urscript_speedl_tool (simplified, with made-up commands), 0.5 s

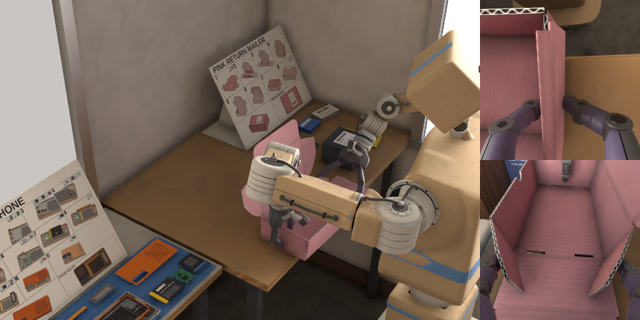R 284 1284 1699, -50 56 -66, -80 0 61, 122, tips 0 -70 146, 0 69 147. L 117 1305 1493, 8 99 11, -59 14 -79, 4, tips 0 9 144, 0 -11 145. Base. Camera 2135, 0 57 82, 100 0 0

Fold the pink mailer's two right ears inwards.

right: speedl(in_tool([0.175, -0.012, 0.046, 0.00, 0.09, 0.00]), a=5)
right: rq_move(51)
right: set_thumb([0.000, 0.002, 0.004])
right: set_index([0.000, -0.010, 0.006])
left: speedl(in_tool([0.001, 0.000, -0.001, 0.00, 0.00, 0.00]), a=5)
left: rq_move(255)
left: set_thumb([0.000, 0.000, 0.000])
left: set_index([0.000, 0.000, 0.000])
set_base([0.000, 0.000, 0.000])
